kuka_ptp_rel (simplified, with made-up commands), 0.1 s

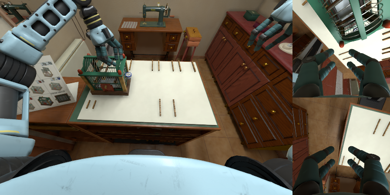R joints 120 52 -101 57 -82 111 83, 524 -440 350, 0 0 -100, -19 98 0, 32, tips 19 -24 131, 19 24 131, -19 24 131, -19 -24 131. L joints 92 38 -72 77 108 -105 -164, 506 158 276, -18 -30 -94, 87 -49 -1, 34, tips 18 25 131, 19 -25 131, -19 -23 131, -19 23 131. Torso joints 737. Base. Head 2 57. Camera 124 1 563, 54 2 -84, 3 -100 0

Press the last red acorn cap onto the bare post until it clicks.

R: PTP_REL {A1 -0.01, A2 0.07, A3 0.04, A4 0.11, A5 -0.02, A6 0.00, A7 0.05}
L: PTP_REL {A1 1.60, A2 -0.78, A3 0.18, A4 -2.38, A5 0.27, A6 -1.69, A7 -0.75}
L: GRIP(32.4)
